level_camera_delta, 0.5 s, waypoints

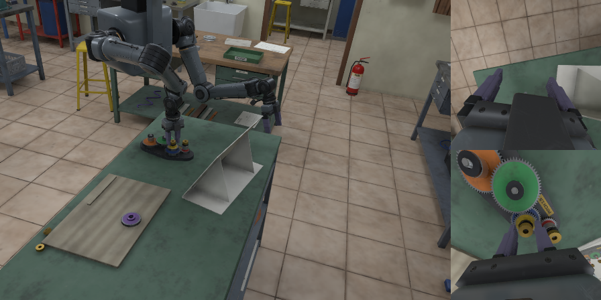R -175 944 1527, 1 100 0, 83 0 56, 36. L 311 879 1622, 27 94 -21, -61 0 -79, 94. Base. Camera 1031, 4 54 84, 100 -8 0

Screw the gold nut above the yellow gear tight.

R500500499500465500464 L500500500
